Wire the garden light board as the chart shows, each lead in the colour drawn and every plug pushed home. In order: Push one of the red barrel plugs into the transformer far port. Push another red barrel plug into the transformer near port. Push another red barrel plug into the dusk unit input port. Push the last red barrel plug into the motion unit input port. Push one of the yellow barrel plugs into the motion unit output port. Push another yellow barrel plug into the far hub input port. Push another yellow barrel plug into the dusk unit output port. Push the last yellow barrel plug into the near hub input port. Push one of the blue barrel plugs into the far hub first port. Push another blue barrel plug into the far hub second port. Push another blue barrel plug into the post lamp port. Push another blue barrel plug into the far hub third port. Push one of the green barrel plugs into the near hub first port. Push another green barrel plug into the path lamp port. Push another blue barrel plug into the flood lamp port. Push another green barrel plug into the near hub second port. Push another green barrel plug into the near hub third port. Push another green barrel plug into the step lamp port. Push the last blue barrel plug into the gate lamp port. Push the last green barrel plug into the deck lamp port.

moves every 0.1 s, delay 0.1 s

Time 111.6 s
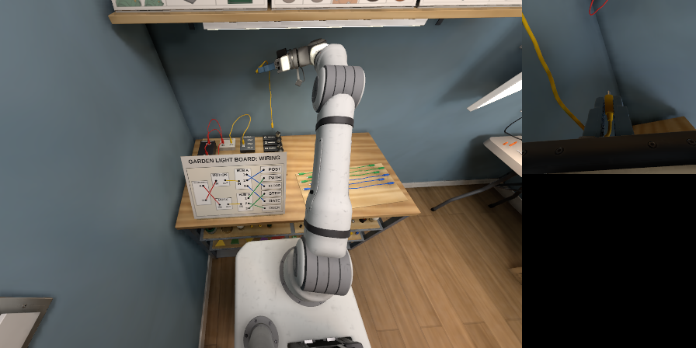C553 R500581449407533515477478405011e543550349

hold
hold
hold
hold
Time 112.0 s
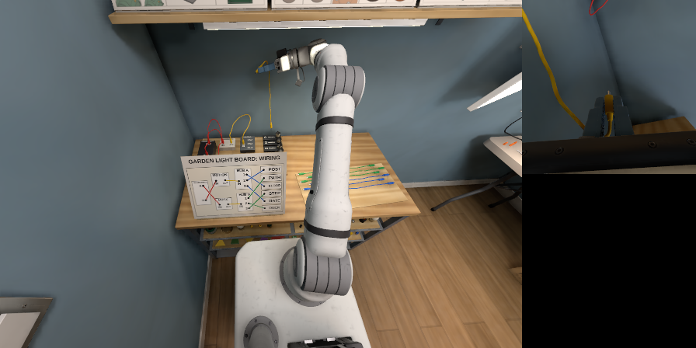C553 R500581449407533515477478405011e543550349

hold
hold
hold
hold
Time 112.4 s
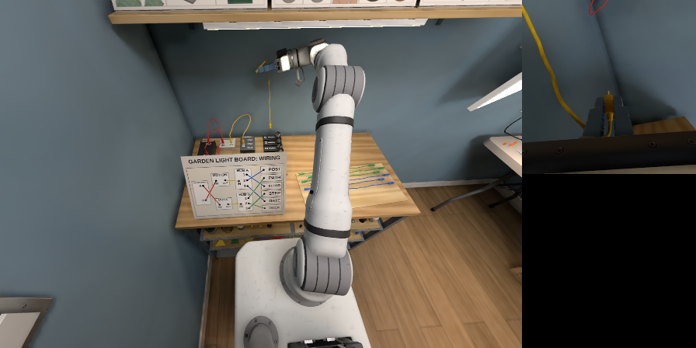C553 R500581449407533515477478405011e543550349

hold
hold
hold
hold
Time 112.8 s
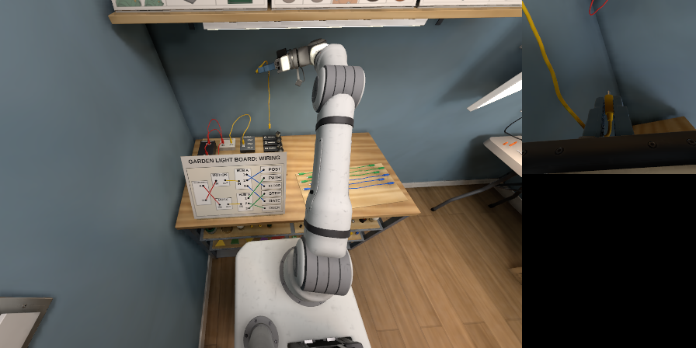C553 R500581449407533515477478405011e543550349

hold
hold
hold
hold
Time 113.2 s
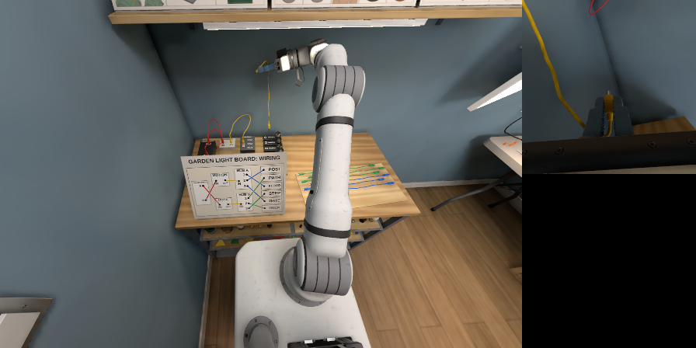C553 R500581449407533515477478405011e543550349

hold
hold
hold
hold
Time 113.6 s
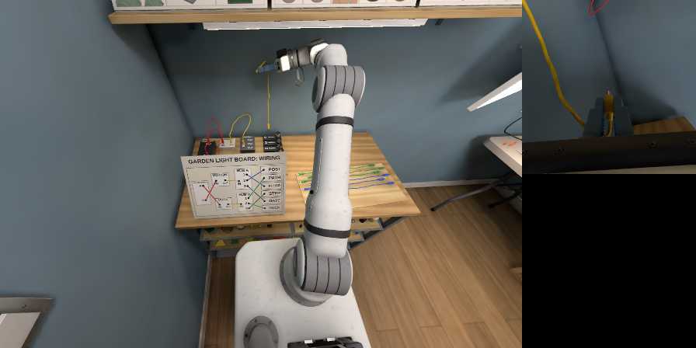C553 R500581449407533515477478405011e543550349

hold
hold
hold
hold
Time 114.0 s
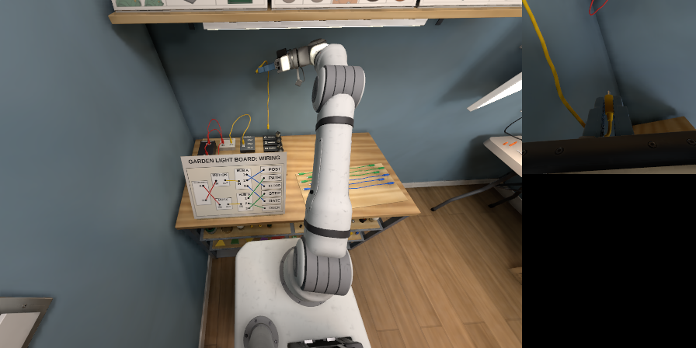C553 R500581449407533515477478405011e543550349

hold
hold
hold
hold
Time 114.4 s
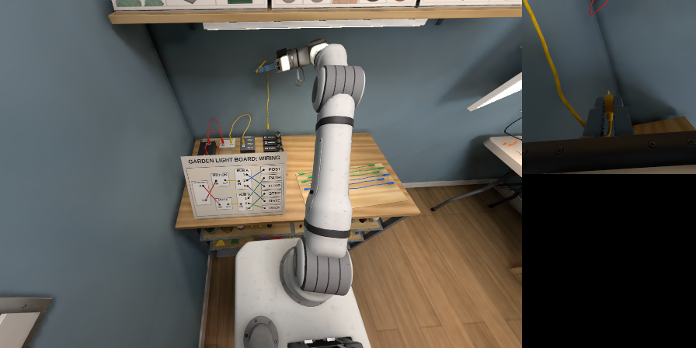C553 R500581449407533515477478405011e543550349

R500501499
R500511499
R501522498499500500500
R501530497
R500531494498499499500
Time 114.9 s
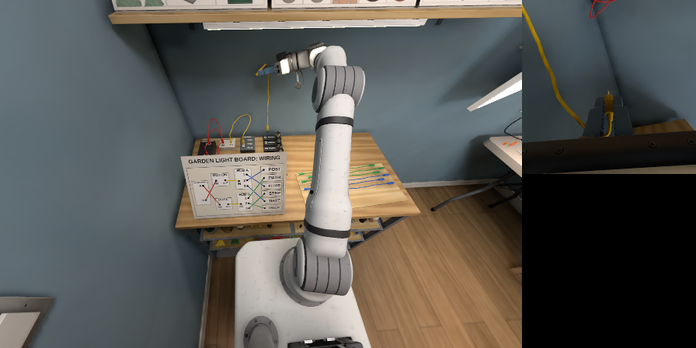C553 R500585449407533515477478405011e543550349

R497530488497497497500
R494530481494496494500
R488531467490494490500
R482533455487493486500
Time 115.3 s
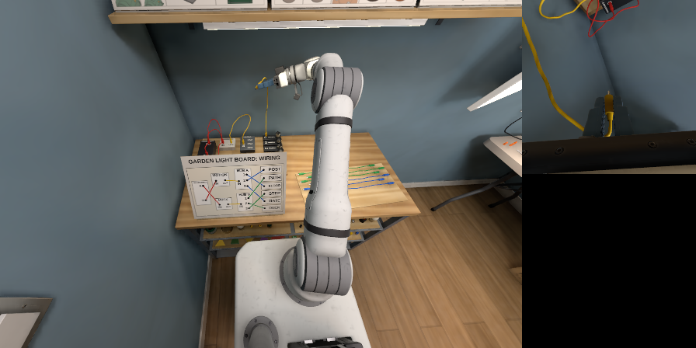C553 R499598444408537511479474406011e542551349

R475537449489492484500
R472543452492493483500
R469549458497494484500
R468551465502496485500
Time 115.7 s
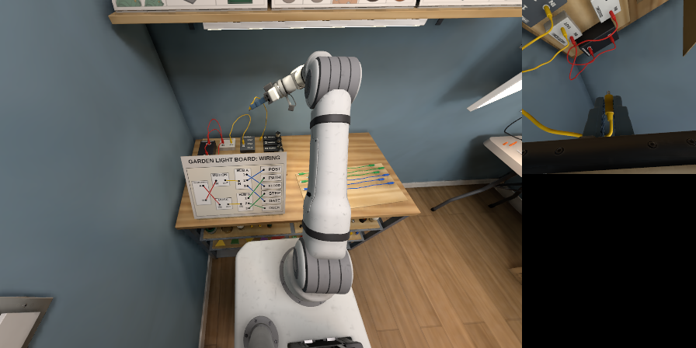C553 R489613426416555496481464409011e536543344

R466553470506497486500
R466554474509498487500
R467554478510498487500
R470552482511498487500
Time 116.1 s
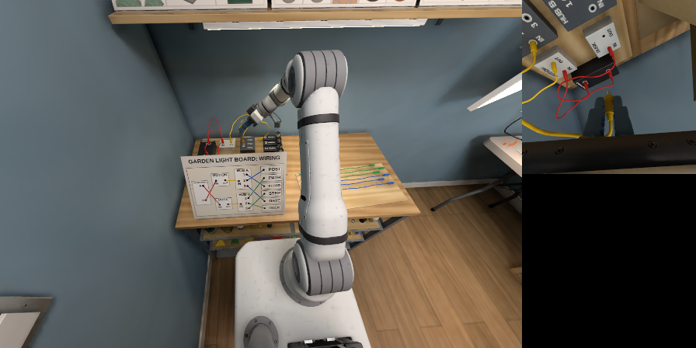C553 R474637412430572497479476405011e523540340

R472550487511498488500
R475548491511499489500
R480541494509499491500
R486533495507500493500
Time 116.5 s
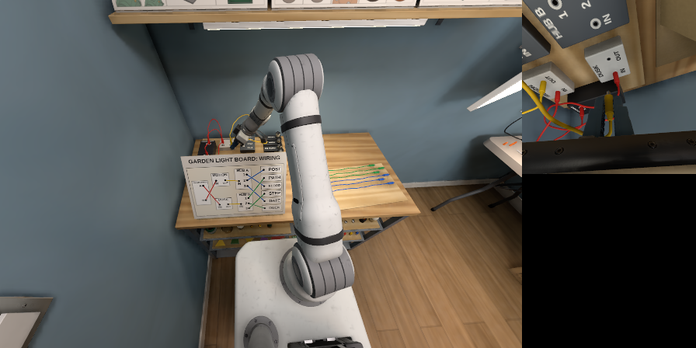C553 R464655408442581505479491403011e515543341

R491527494504500496500
R494523494503500498500
R497514497
hold
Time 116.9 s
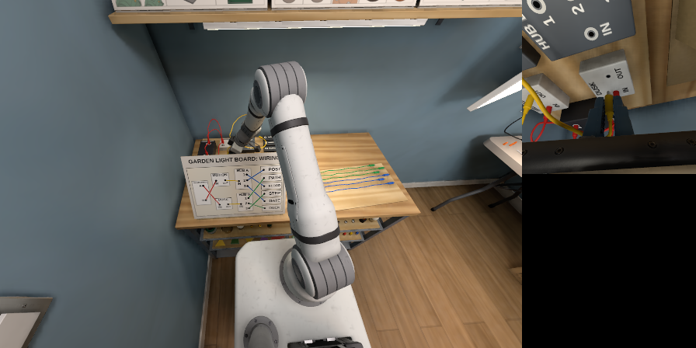C553 R460668405448585511479500402011e509547343

hold
hold
hold
hold
R500503500
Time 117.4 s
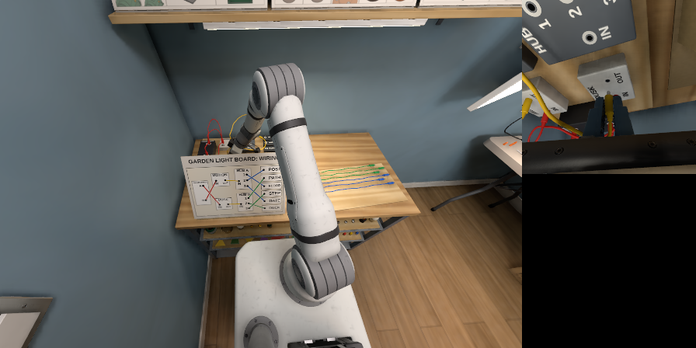C553 R460669405448585511479500402011e509547343

R500507500
R501509500
R501509500
R501509499
